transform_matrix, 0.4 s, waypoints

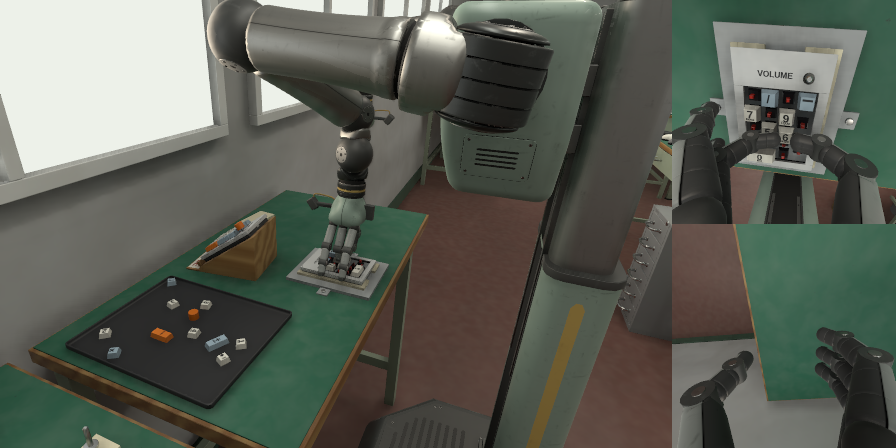R 415 -334 172, -1 0 -100, 1 100 0, 72, tips 0 -45 145, 23 44 147, 0 44 147, -23 44 147. L 318 16 37, 1 10 -100, -1 -100 -10, 9, tips 0 15 129, 23 -78 145, 0 -11 131, -23 -78 145. Base. Camera 51 759 479, 33 -85 -41, -93 -38 3
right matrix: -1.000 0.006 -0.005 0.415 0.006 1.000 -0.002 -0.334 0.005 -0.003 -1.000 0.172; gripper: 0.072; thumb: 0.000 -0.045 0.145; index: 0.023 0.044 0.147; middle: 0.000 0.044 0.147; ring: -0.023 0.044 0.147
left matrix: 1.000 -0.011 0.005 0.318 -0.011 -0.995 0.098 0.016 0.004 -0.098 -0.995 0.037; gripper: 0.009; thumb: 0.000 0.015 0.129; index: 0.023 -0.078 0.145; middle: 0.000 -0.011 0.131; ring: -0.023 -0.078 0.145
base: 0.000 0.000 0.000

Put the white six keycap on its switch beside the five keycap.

right matrix: -1.000 0.006 -0.005 0.415 0.006 1.000 -0.003 -0.334 0.005 -0.003 -1.000 0.172; middle: 0.000 0.045 0.146; ring: -0.023 0.045 0.148
left matrix: 1.000 -0.010 0.006 0.318 -0.011 -0.995 0.098 0.016 0.005 -0.098 -0.995 0.037; gripper: 0.015; thumb: 0.000 0.019 0.129; index: 0.023 -0.086 0.141; middle: 0.000 -0.015 0.131; ring: -0.023 -0.086 0.141
